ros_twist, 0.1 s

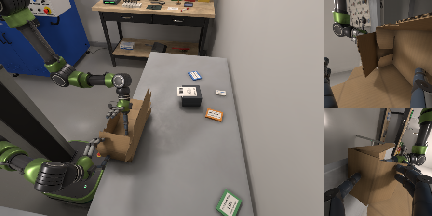R 490 -117 84, 16 92 -36, -30 40 87, 75, tips 0 -47 145, 12 46 146, -12 45 147. L 527 -4 100, 9 -97 -24, 16 25 -96, 126, tips 0 90 138, 12 -101 129, -12 -101 129. Base. Camera 803 -412 753, -11 65 -75, 99 17 0

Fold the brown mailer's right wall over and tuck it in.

right_twist: {linear: {x: 0.010, y: 0.028, z: -0.007}, angular: {x: -0.62, y: 0.02, z: -0.25}}
right_gripper: {position: 0.075}
right_thumb: {thumb_x: 0.000, thumb_y: 0.000, thumb_z: 0.000}
right_index: {index_x: 0.000, index_y: 0.000, index_z: 0.000}
right_middle: {middle_x: 0.000, middle_y: 0.000, middle_z: 0.000}
left_twist: {linear: {x: 0.000, y: 0.000, z: 0.000}, angular: {x: 0.00, y: 0.00, z: 0.00}}
left_gripper: {position: 0.126}
left_thumb: {thumb_x: 0.000, thumb_y: 0.000, thumb_z: 0.000}
left_index: {index_x: 0.000, index_y: 0.000, index_z: 0.000}
left_middle: {middle_x: 0.000, middle_y: 0.000, middle_z: 0.000}
cmd_vel: {linear: {x: 0.000, y: 0.000}, angular: {z: 0.00}}
